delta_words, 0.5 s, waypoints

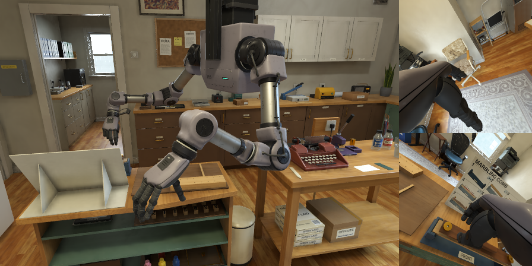R -468 441 1250, 0 100 0, 8 0 -100, 29, tips 15 26 124, 23 70 125, 5 69 125, -11 40 66, -27 37 59. L -99 352 524, 0 100 0, 86 0 50, 96, tips 15 12 123, 26 -105 124, 5 -106 125, -16 -106 122, -40 -102 103. Base. Camera 1478, 0 30 95, 100 1 0

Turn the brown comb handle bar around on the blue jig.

R left 16 up 16 away 9 cw 7 open 3t500497501i500500500m500501500r500500500l500500500 L right 0t500500500
